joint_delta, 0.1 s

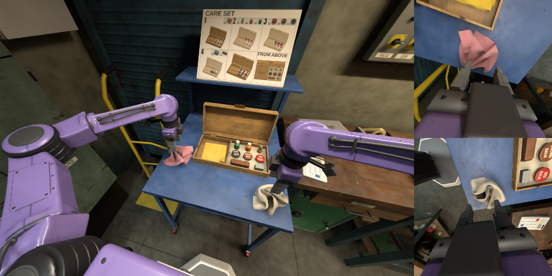R joints 144 36 47 118 -31 -82 -8, 416 -136 983, 0 0 -100, 100 2 0, 50. L joints 110 58 71 99 -49 -104 -10, 525 287 941, 3 0 -100, -99 -14 -3, 54. Torso joints 692. Base. Camera 129 22 1412, 69 20 -69, 27 -96 0

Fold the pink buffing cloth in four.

R499500500500499501500500 L482548501513489491508500 B500500500
